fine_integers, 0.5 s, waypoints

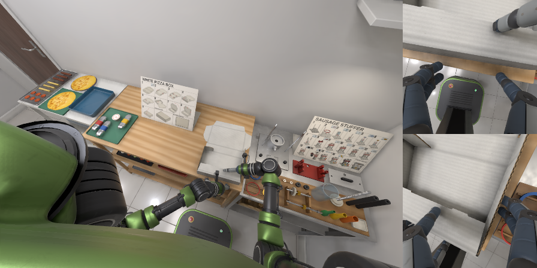R 450 -72 888, 23 33 -92, 43 -88 -20, 107, tips 0 -64 145, 12 61 147, -12 59 147. L 344 12 865, 44 2 -90, 11 -99 3, 97, tips 0 58 146, 12 -57 147, -12 -57 147. Base. Camera 98 22 1737, 52 17 -84, 32 -95 0
44981,-7158,88814,-27695,-5932,-4281,10694,0,-6404,14504,1151,6089,14683,-1152,5910,14724,34413,1219,86453,30518,1838,7062,9720,0,5778,14567,1151,-5653,14664,-1152,-5653,14657,0,0,0

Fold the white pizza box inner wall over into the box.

43005,-7700,88318,-30882,-3028,-1955,10781,0,-6261,14606,1151,6189,14683,-1152,6210,14624,35635,1270,86407,30526,1929,7069,9726,0,5710,14594,1152,-5611,14630,-1151,-5707,14651,2,-15,-3
